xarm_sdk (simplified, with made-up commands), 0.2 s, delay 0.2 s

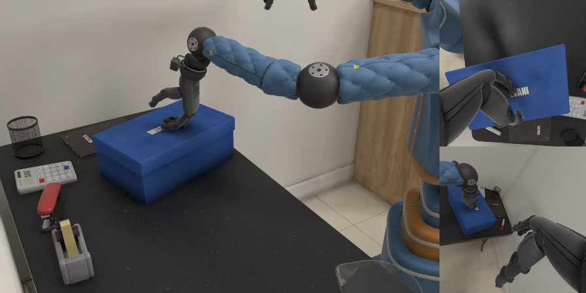R 509 -24 383, 0 0 -100, 100 0 0, 96, tips 17 -13 122, 29 106 123, 6 107 125, -18 107 121. L 789 241 160, 86 -5 -50, 50 -3 86, 41, tips 17 -16 123, 26 -76 124, 6 -72 123, -15 -77 121. Camera 339 1278 685, 24 -84 -49, -96 -26 -2
right.set_servo_cartesian([509.5, -23.8, 383.0, -179.9, 0.1, 90.0])
right.set_gripper_position(850)
right.move_thumb(16.8, -12.7, 121.9)
right.move_index(29.1, 106.0, 123.5)
right.move_middle(5.6, 107.0, 124.6)
right.move_ring(-18.0, 106.8, 121.1)
left.set_servo_cartesian([789.5, 241.3, 160.2, 120.2, 0.2, 86.9])
left.set_gripper_position(367)
left.move_thumb(17.1, -16.2, 123.3)
left.move_index(26.2, -76.5, 124.3)
left.move_middle(5.6, -71.8, 123.1)
left.move_ring(-15.3, -77.0, 120.7)

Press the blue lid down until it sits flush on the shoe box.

right.set_servo_cartesian([511.1, -24.0, 382.2, -179.8, 0.2, 89.9])
left.set_servo_cartesian([791.6, 242.0, 148.0, 120.1, 0.0, 86.8])
left.set_gripper_position(403)
left.move_thumb(17.0, -15.8, 123.3)
left.move_index(26.4, -76.5, 124.3)
left.move_middle(5.6, -80.9, 125.7)
left.move_ring(-15.0, -76.5, 121.3)
